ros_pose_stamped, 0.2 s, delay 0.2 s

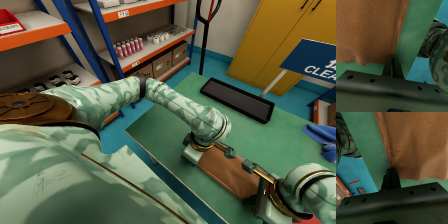R 313 -154 821, -14 0 -99, 99 1 -14, 2. L 311 57 822, -15 -1 -99, -99 -1 15, 5. Base. Head 40 53. Camera 166 47 1266, 47 39 -80, 64 -77 0
right_pose: {position: {x: 0.3126, y: -0.1545, z: 0.8208}, orientation: {x: -0.703, y: -0.708, z: 0.050, w: 0.051}}
right_gripper: {position: 0.0020}
left_pose: {position: {x: 0.3106, y: 0.0571, z: 0.8218}, orientation: {x: 0.711, y: -0.700, z: -0.049, w: 0.056}}
left_gripper: {position: 0.0047}
base: {forward: 0.0000, left: 0.0000, turn_left: 0.000}
head: {pan: 0.693, tilt: 0.920}

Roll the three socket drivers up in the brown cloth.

right_pose: {position: {x: 0.3128, y: -0.1550, z: 0.8204}, orientation: {x: -0.703, y: -0.708, z: 0.051, w: 0.051}}
right_gripper: {position: 0.0120}
left_pose: {position: {x: 0.3113, y: 0.0572, z: 0.8210}, orientation: {x: 0.711, y: -0.700, z: -0.049, w: 0.057}}
left_gripper: {position: 0.0122}
base: {forward: -0.0002, left: 0.0000, turn_left: 0.000}
